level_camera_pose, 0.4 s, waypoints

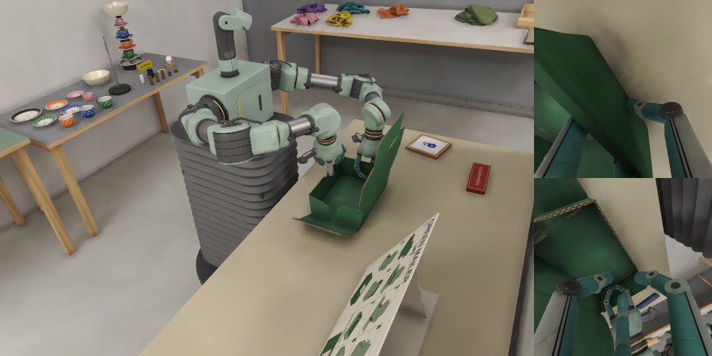R 143 730 1079, 13 91 39, 3 -40 92, 36, tips 0 -25 147, 24 14 146, -22 12 147. L 289 853 1171, -9 98 -15, 53 17 83, 3, tips 0 14 143, 5 -5 142, -5 -5 141. Base. Camera 878, -5 58 82, 100 8 0
R536682520513591539503460592036t500500500i500500500m500500500 L572713543491598485553517583003t500500500i500500500m500500500 B500500500

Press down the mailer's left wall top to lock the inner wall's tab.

R535683524520596518477487596021t500508500i495496500m508495500 L572714543491598485552518583014t500480488i478515481m521515482
